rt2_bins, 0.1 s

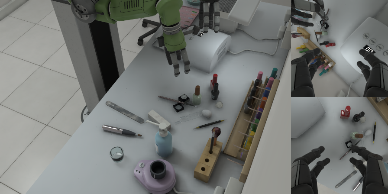R 415 -182 877, 14 0 -99, 66 -74 10, 67, tips 18 -46 147, 18 37 147, -18 36 147, -18 -35 147. L 456 3 930, 20 -44 -88, -42 77 -48, 100, tips 18 59 147, 18 -58 147, -18 -58 147, -18 58 147. Camera 745 -928 1619, -37 56 -74, 88 47 -8

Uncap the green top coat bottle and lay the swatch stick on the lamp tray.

0 134 126 127 131 132 102 157 128 130 128 128 125 128 128 126 128 128 129 128 125 124 129 140 104 111 80 128 126 128 128 130 128 128 130 128 128 126 128
